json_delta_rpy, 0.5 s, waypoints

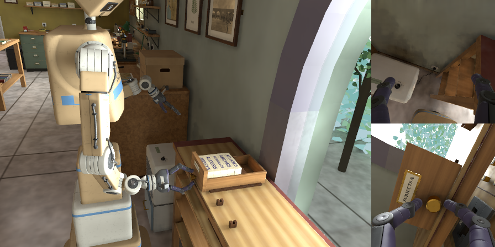R 358 -253 32, 100 0 0, 0 -34 -94, 36, tips 0 -27 146, 0 26 146. L 412 301 101, 64 0 -77, 30 -92 25, 126, tips 0 74 146, 0 -74 147. Base. Camera 46 -1110 667, 28 87 -40, 96 -29 5

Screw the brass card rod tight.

{"right": {"position": {"x": -1.5, "y": -0.6, "z": -0.6}, "rotation": {"roll": 0.2, "pitch": 0.0, "yaw": 0.0}, "grip": 0.16, "thumb": {"thumb_x": 0.0, "thumb_y": 11.0, "thumb_z": 0.0}, "index": {"index_x": 0.0, "index_y": -11.0, "index_z": 0.0}}, "left": {"position": {"x": -0.6, "y": -0.1, "z": 0.5}, "rotation": {"roll": 0.1, "pitch": 0.0, "yaw": 0.0}, "thumb": {"thumb_x": 0.0, "thumb_y": -0.3, "thumb_z": 0.1}, "index": {"index_x": 0.0, "index_y": -0.1, "index_z": -0.1}}, "base": {"forward": 0.0, "left": 0.1, "turn_left": 0.0}}
